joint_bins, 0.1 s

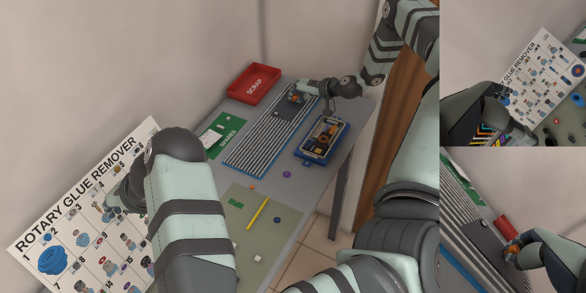R joints 95 53 2 89 -53 34 -70, 518 -434 24, 49 -5 -87, 87 -1 49, 0, tips 12 37 103, 20 50 106, 4 42 103, -8 36 47. L joints 147 62 56 121 72 0 -34, 468 293 324, 0 0 -100, -100 0 0, 81, tips 13 10 103, 18 -89 104, 3 -89 105, -11 -90 102. Torso joints 819. Base. Camera 90 513 879, 45 -54 -71, -83 -54 -11

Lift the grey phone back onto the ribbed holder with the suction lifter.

146 127 122 135 152 121 139 1 128 127 129 128 128 128 128 129 128 128 128 128 128 128 128 128 128 128 128 255 128 128 128 128 128 128 128 128 128 128 128 128 128 128 128 128
